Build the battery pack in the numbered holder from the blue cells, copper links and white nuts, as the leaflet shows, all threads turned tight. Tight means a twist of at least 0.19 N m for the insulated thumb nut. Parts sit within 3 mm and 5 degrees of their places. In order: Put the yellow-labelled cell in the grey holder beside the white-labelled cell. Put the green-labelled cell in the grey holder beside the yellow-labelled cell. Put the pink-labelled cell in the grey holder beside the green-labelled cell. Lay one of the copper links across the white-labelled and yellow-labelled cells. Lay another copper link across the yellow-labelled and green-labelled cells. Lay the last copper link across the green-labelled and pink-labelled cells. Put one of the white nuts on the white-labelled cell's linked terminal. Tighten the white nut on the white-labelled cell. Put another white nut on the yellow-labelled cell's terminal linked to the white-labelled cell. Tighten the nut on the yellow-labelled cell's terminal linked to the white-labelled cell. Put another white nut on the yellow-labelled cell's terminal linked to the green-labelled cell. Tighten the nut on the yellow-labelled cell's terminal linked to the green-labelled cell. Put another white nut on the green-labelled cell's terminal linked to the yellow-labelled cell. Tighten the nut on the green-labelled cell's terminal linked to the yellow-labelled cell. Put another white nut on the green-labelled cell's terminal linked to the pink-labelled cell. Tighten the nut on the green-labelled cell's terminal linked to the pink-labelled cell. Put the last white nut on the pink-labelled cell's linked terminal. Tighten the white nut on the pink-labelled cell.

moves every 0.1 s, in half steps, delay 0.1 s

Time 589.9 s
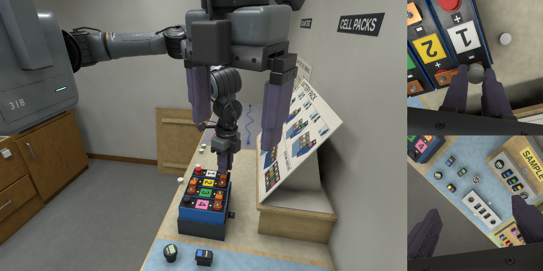C527 R509530312503600505572502431094e431464308 L517611402500600499573501568022e480514460

L500502503500618500500
L502502503502620499500
L502502503502620499500e496470483
L502502503502618499500
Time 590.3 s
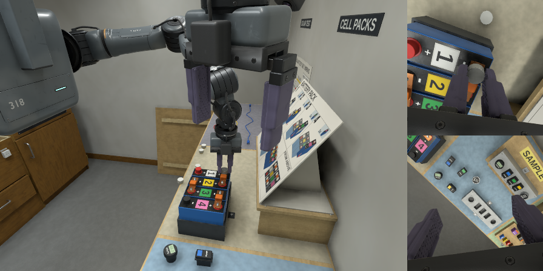C527 R509530312503600505572502431094e431464308 L517611402499600500599501484022e480508457

L505502503500618497500
L505502503500618497500e497484490
L507502502500618497500e499496496
L507502502500618497500e501506502
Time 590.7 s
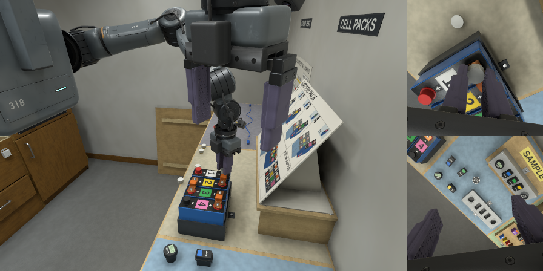C527 R509530312503600505572502431094e431464308 L516611402499600500549500413022e479502454

L507502499499618498500e501506502
L507502499499618498500e500500497
L504500499499620498500e500500497
L504500499500622497500e500500500
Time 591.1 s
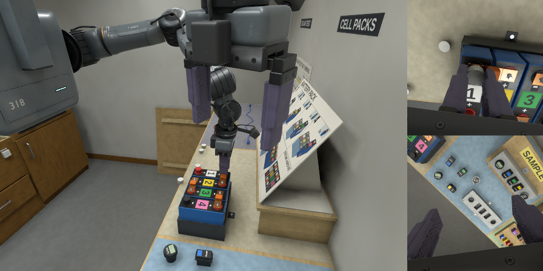C527 R509530312503600505572502431094e431464308 L517611402500600500464500407023e479502454

L500500500499622498500e500500500
L501500502500620500500e499494498
L501500502500620500500e500500500
L501500502500620500500e500500500
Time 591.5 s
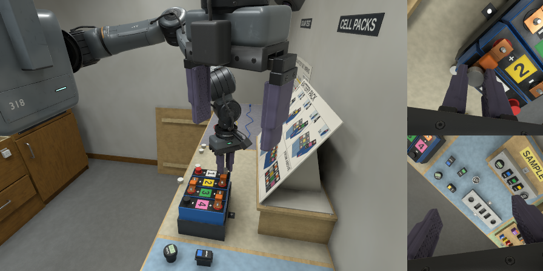C527 R509530312503600505572502431094e431464308 L517611402500600500405500470023e479502454

L502500503502622499500e499494498
L504500502500622497500e499494496
L504500499500620500500
L503500500500612500500
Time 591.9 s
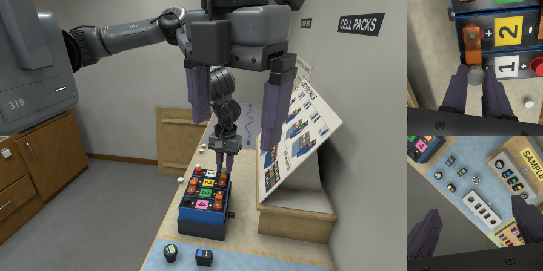C527 R509530312503600505572502431094e431464308 L517611402500600500417500556023e479501454

L503500498499572498500
L500500497500528500500
hold
hold
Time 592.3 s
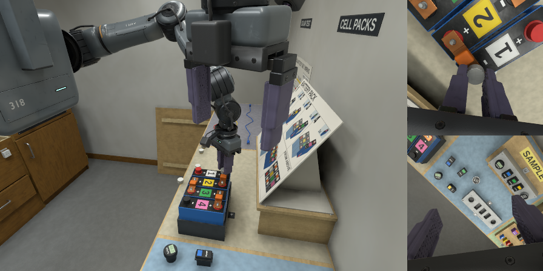C527 R509530312503600505572502431094e431464308 L517611403500600500447500585022e478498451

L500500497500502500510
hold
hold
hold
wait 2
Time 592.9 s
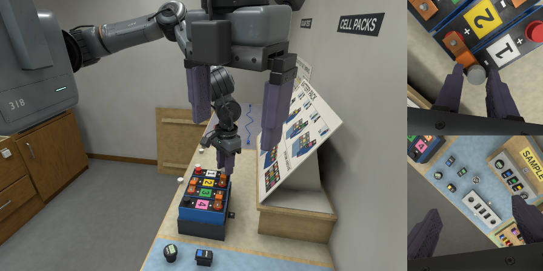C527 R509530312503600505572502431094e431464308 L517611402500600500448500585032e478498451

hold
hold
L501474504500494500506
L502452509500484500500
L506456523500460500500
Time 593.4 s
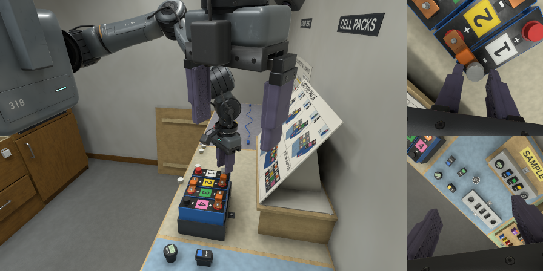C527 R509530312503600505572502431094e431464308 L517607403500600500445500584032e478497452

L507478538500434500500e504516556
L509502549500414500500e507540563
L511526552500408500500e506542552
L509558547500418500500
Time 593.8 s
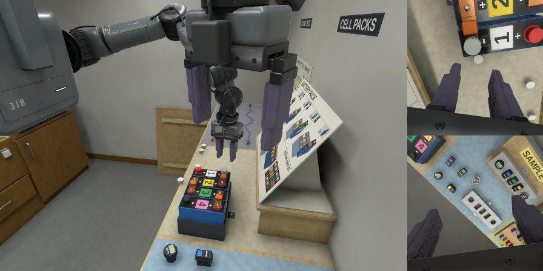C527 R509530312503600506572502431094e431464308 L519604411500600500410500544038e478498462

L507578538500432500500
L502576522500460500500
L502556509500484500500
L501530502
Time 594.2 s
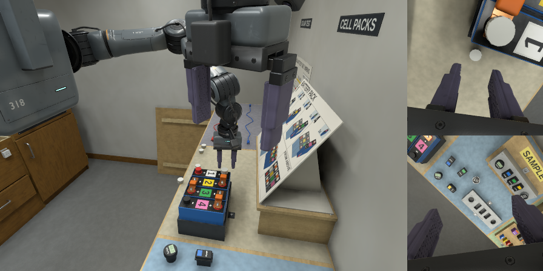C527 R509530312503600505572502431094e431464308 L520619418500600500400500504038e479510467

hold
hold
hold
L498524501
L498550501
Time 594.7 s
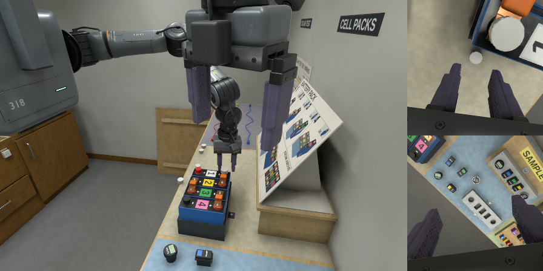C527 R509530312503600505572502431094e431464308 L520621418500600500400500504038e480512467

L498560501
L500556500499500498500
L500550500
L498542501
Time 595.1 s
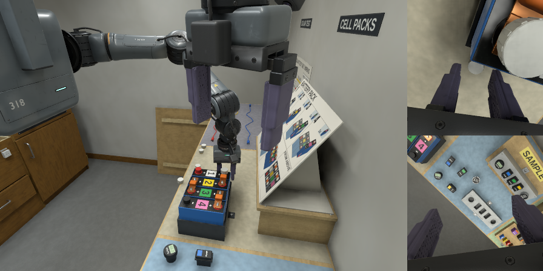C527 R509530312503600505572502431094e431464308 L520633419500600500400500504038e480520464

L500524500
hold
hold
L500498500500500500479
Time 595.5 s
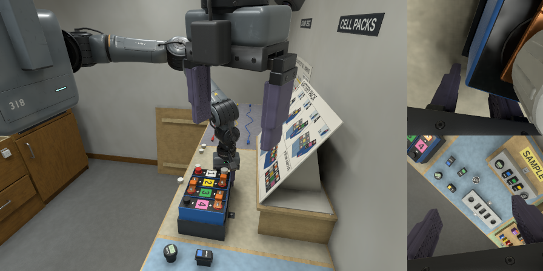C527 R509530312503600505572502431094e431464308 L520639419500600500400500504038e480524463

L500500500
hold
hold
hold
hold
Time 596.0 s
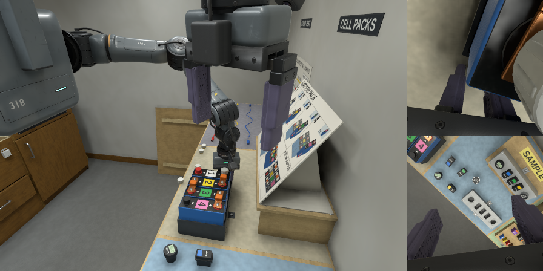C527 R509530312503600505572502431094e431464308 L520639419500600500400500504023e480524463

hold
hold
L500500500500500500493
L500500500500500500504
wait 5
L500470500500498500500
L499438498500496500500
L502412499500490500500
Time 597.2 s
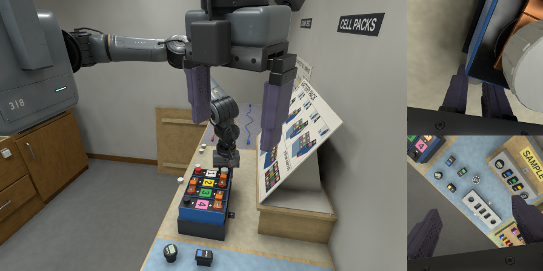C527 R509530312503600505572502431094e431464308 L520634419501600500400501503022e480522464

L499400496501478502500
L498390491501458502500
L497394487500438500500
L496412483500418500500
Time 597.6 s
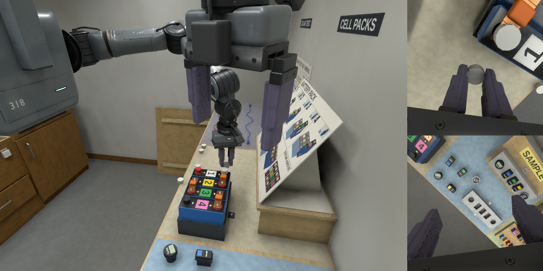C527 R509530312503600505572502431094e431464308 L520612417501600500402501479022e479511469

L495434478501400502500e498480497
L496458475501392502500e502492486
L496476475500390500500e502492483
L494492477500390500500e501488482
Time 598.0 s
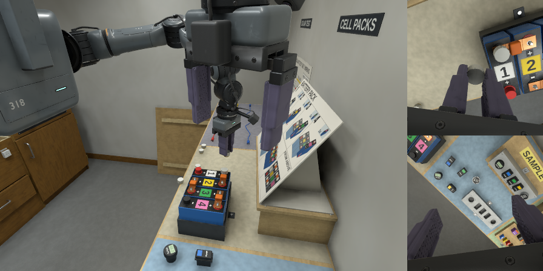C527 R509530312503600505572502431094e431464308 L519599413500600500443500418022e478506469

L495500478500390500500e502498480
L496502475500390500500e502500483
L496502475500390500500e502502483
L494504477500392500500e502502480
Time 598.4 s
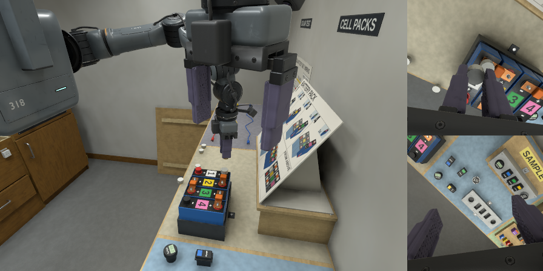C527 R509530312503600505572502431094e431464308 L518599407500600500523500403022e479505465

L495504478500392500500e502502483
L495502478500390500500e502502483
L494502477500390500500e502504480
L496502475500390500500e501500479
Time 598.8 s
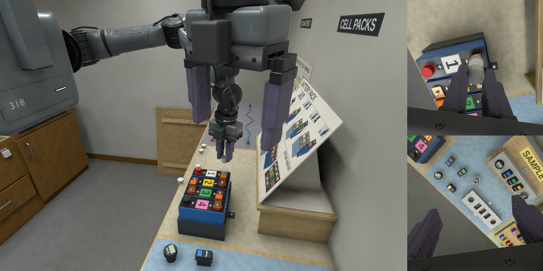C527 R509530312503600505572502431094e431464308 L517599402500600500587500451022e479505461

L497502477500390500500e501502482
L494504477500390500500e501504482
L494504477500390500500e501502482
L494506477500390500500e501506482
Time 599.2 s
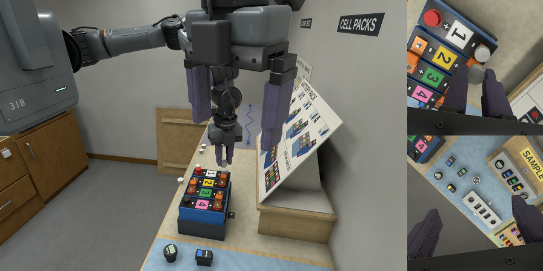C527 R509530312503600505572502431094e431465308 L516600397500600500595500531022e480506457

L495510478500390500500e501508482
L495516478500394500500e501512479
L497520480500404500500e502520483
L497528487500430500500
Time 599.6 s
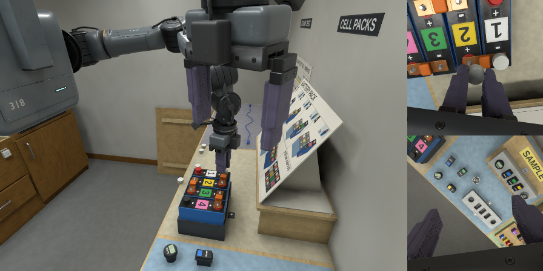C527 R509530312503600505572502431094e431464308 L515603392500600500543500590022e480508452

L498530491500458500500
L499520496499482498500
hold
L500500500500500500500
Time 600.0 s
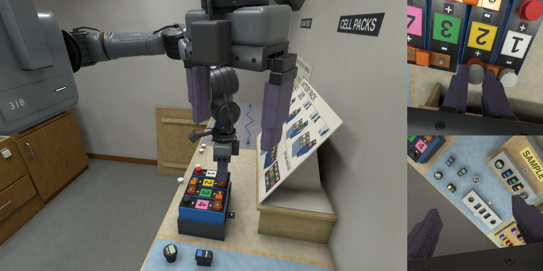C527 R509530312503600505572502431094e431464308 L514608391500600500517500599022e480513451

hold
hold
L501504502500488500500
L503508500500474500500
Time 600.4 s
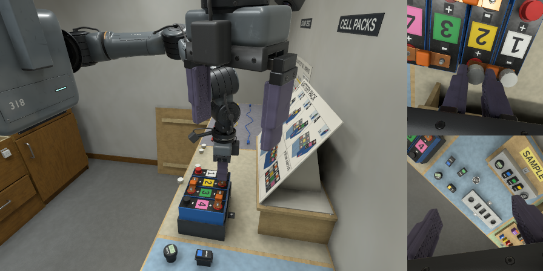C527 R509530312503600505572502431094e431464308 L514608390500600500516500599022e480513450

L503510500500472500500
L502510499
L500508500500536500500
L498504501500590500500e498476491
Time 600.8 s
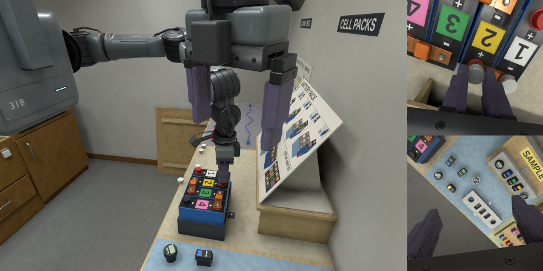C527 R509530312503600505572502431094e431464308 L515610390500600500505500600022e480516450

L498504501500614500500
L500504503500618500500
L500504503502620499500
L500504503502620499500e495470484
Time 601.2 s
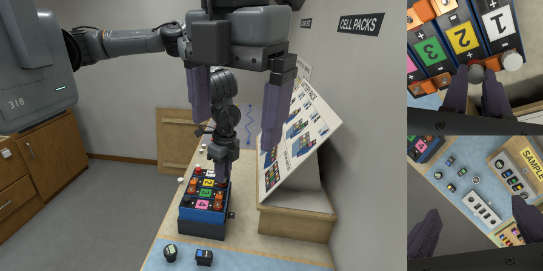C527 R509530312503600505572502431094e431464308 L515610390500600499577501563022e480510448

L500504503502618499500
L501504504502618499500e492466481
L502504503502620499500
L502504503500620497500e495482491
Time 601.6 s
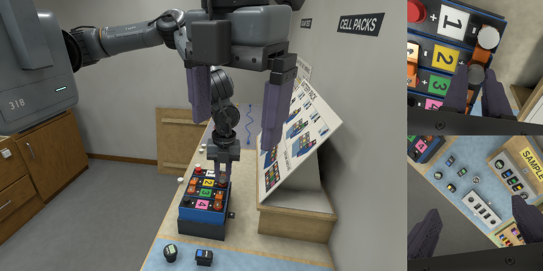C527 R509530312503600505572502431094e431464308 L514610390499600500598501479022e479504445

L504504505500620497500e500500500
L504504505500620497500e501504502
L505504503500618497500e500500500
L505504503499618498500e500500500
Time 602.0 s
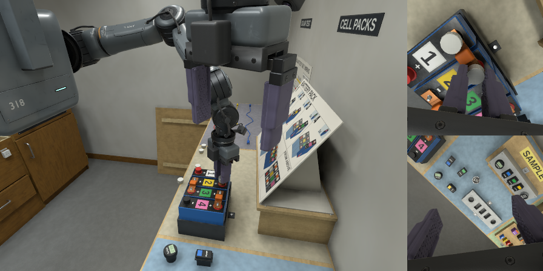C527 R509530312503600505572502431094e431464308 L514610390500600500544500410022e478501444

L505504503499620498500e500500500
L506504501500618497500e500500500
L506504501500618497500e500500500
L506504501499620498500e501504502
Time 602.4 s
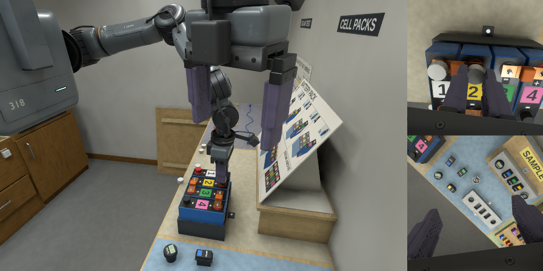C527 R509530312503600505572502431094e431464308 L514610391500600500458500409022e478501444

L506504501499620498500e501504502
L504504499499618498500e500500500
L504504499499620498500e500502500
L504504499499620498500e501506502
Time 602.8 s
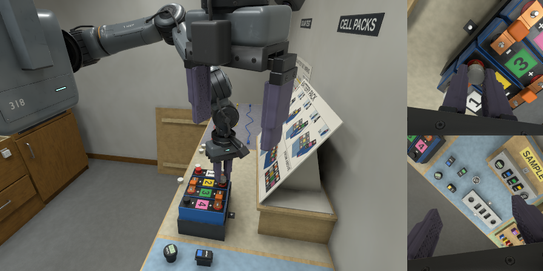C527 R509530312503600505572502431094e431464308 L514610391500600500403500476022e478500444

L503504498499620498500e502506499
L503504498500618500500e500502497
L502504499500618500500
L502504499498612501500
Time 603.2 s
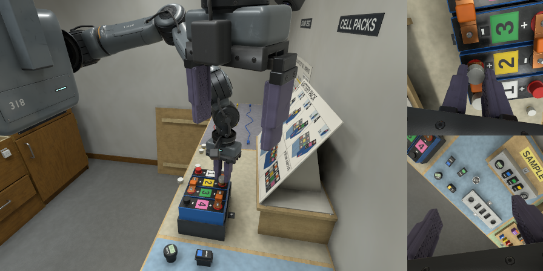C527 R509530312503600505572502431094e431464308 L515610391500600500421500561022e478501443

L502504499500570500500
L500502500499526498500
hold
L500502500500500500500
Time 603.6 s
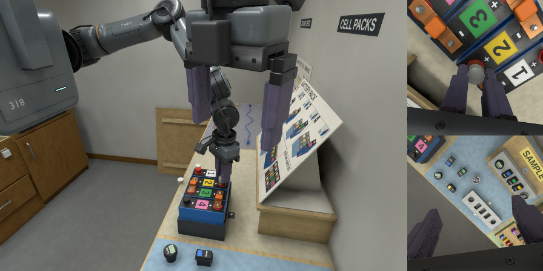C527 R509530312503600505572502431094e431464308 L515610391500600500453500588022e477497441

hold
hold
L500504500500500500510
L500504500500500500508
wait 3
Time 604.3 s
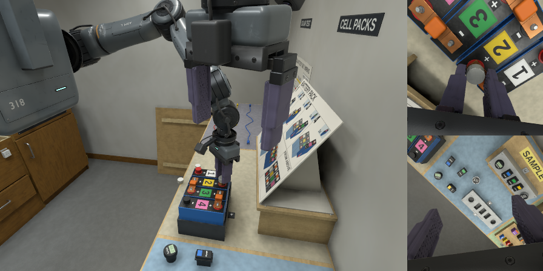C527 R509530312503600505572502431094e431464308 L515610391500600500453500588030e477497441

hold
L500498500500490500500
L499498498500450500500e507520515
L500500500500406500500
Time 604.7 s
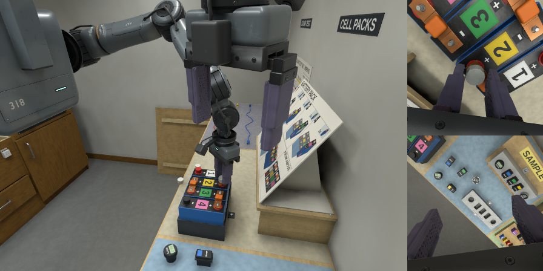C527 R509530312503600505572502431094e431464308 L515610391500600500446500584030e477498441

L501500502500386500500
L500500500500382500500
L499500498500382500500
L500500500500382500500
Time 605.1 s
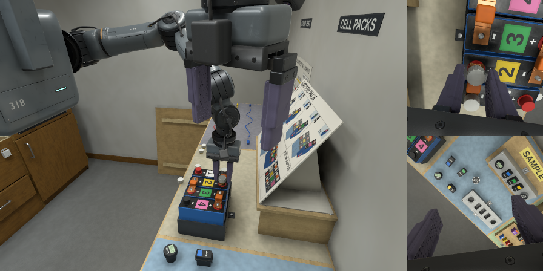C527 R509530312503600505572502431094e431465308 L514610390500600499401500515030e479505446

L500500500500382500500
L500500500500382500500
L500500500500382500500e501524504
L500500500501382502500
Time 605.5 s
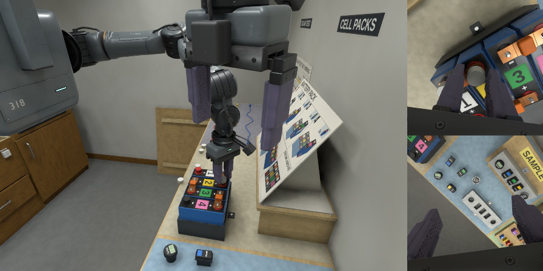C527 R509530312503600505572502431094e431465308 L515610390500600500434500425030e480513450

L500500500500380500500e501518504
L500500500500382500500e500502500
L500500500500382500500e499494496
L499500498500382500500e499502498
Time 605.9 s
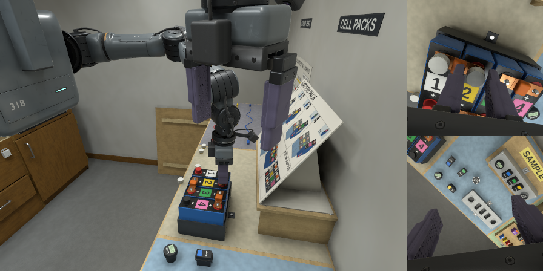C527 R509530312503600505572502431094e431465308 L515610391500600500507500400030e480515450

Re500502503 L500502500500382500500e500500497
L498500501500382500500e500500500
L503496498500382500500e500496497
L498502501501380502500e502498499
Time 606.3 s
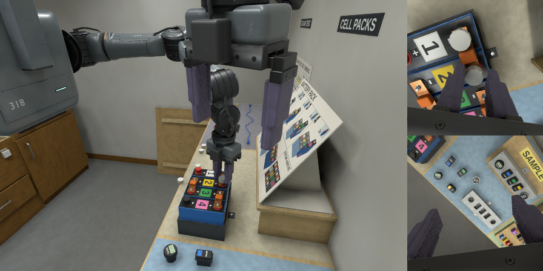C527 R509530312503600505572501431094e431464308 L515610390501600500582499443030e480515450

L500500500500380500500e501502502
L501500502500382500500e500498500
L501500502500382500500e500498500
L500500500500382500500e501502502
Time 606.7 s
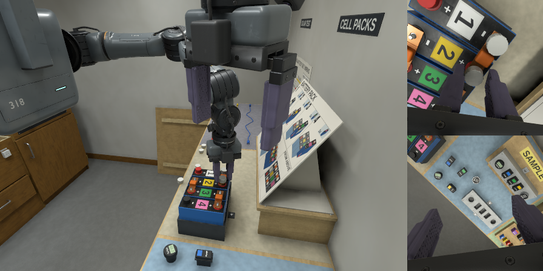C527 R509530312503600505572502431094e431464308 L515610391500600500596500529030e480514450

L497500500500382500500e500498500
L502498499500382500487
L500500500500380500500
L498502501500398500500e501522507
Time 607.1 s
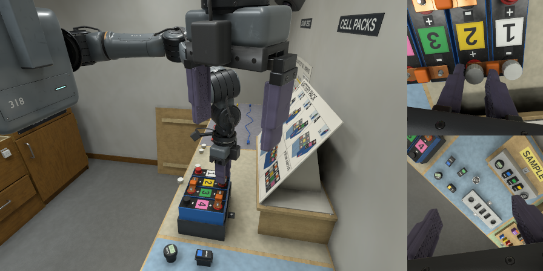C527 R509530312503600505572502431094e431464307 L515610390500600500537500593030e480515450

L500500500500482500500
L502498499500570500500e499476493
L502498499500610500500e498462488
L500502500500618500500
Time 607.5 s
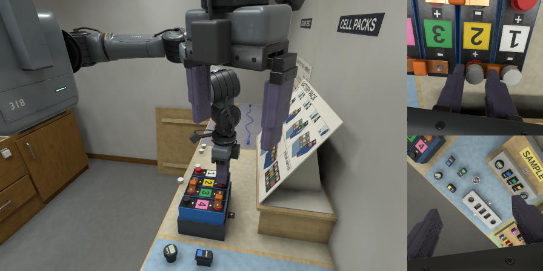C527 R509530312503600505572501431094e431464308 L515610390500600500552500585030e480514449

L498502501500618500500e497470490
L500500500500618500500
L500500503500618500500
L501500502500618500500e493466482
